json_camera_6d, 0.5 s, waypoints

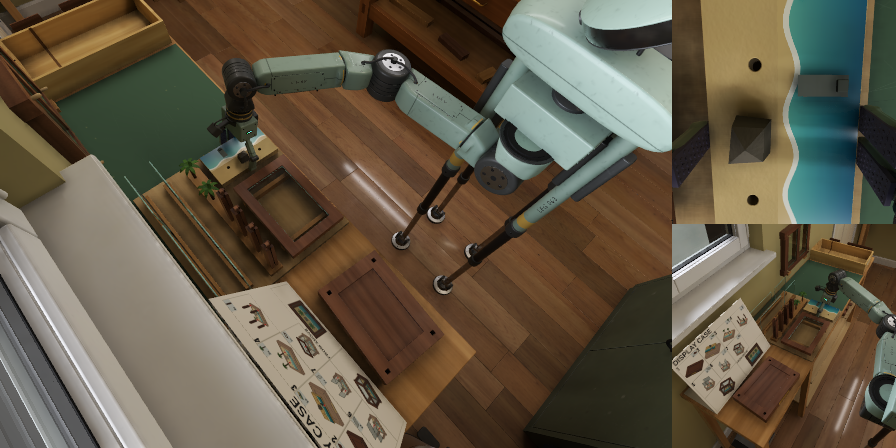R -271 -198 1012, -22 52 83, -66 -71 26, 109. Base. Camera 894, 7 -40 -91
{"arm": {"position": [-0.271, -0.198, 1.012], "rotation": [-0.720, 0.486, -0.496, -0.658, -0.706, 0.263], "gripper": 0.109}, "base": [0.000, 0.000, 0.000]}

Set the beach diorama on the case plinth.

{"arm": {"position": [-0.212, -0.180, 0.941], "rotation": [-0.852, 0.308, -0.424, -0.461, -0.824, 0.329], "gripper": 0.097}, "base": [0.000, 0.000, 0.000]}
